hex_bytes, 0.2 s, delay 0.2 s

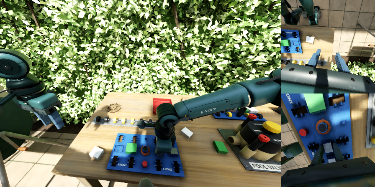R 83 425 216, 0 100 0, 9 0 100, 32. L -312 268 227, 0 100 -1, -97 0 26, 49. Base. Camera 461, 0 53 85, 100 0 0

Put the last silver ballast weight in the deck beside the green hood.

7CA85B7587FF8007D68698539618008008008008ED800800800
